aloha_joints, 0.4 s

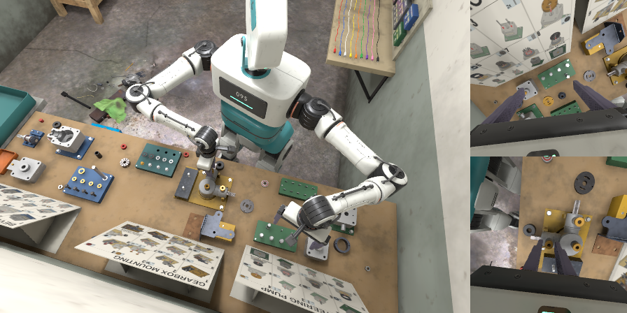R joints 86 15 -88 111 87 -92 -15, 345 -6 95, 0 -1 -100, 94 35 0, 31. L joints 92 75 -73 106 96 -108 32, 400 400 213, 0 0 -100, -1 -100 0, 128. Torso joints 389. Base. Camera 674 333 1090, -39 -26 -88, -59 81 2
[1.614, 1.305, -1.272, 1.850, 1.682, -1.893, 0.559, 1.00, 1.506, 0.270, -1.542, 1.937, 1.519, -1.610, -0.267, 0.24, 0.389, 0.000, 0.000, 0.000]

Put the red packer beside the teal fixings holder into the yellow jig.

[1.614, 1.306, -1.272, 1.850, 1.682, -1.892, 0.559, 1.00, 1.556, 0.267, -1.485, 1.934, 1.589, -1.659, -0.265, 0.24, 0.389, 0.000, 0.000, 0.000]
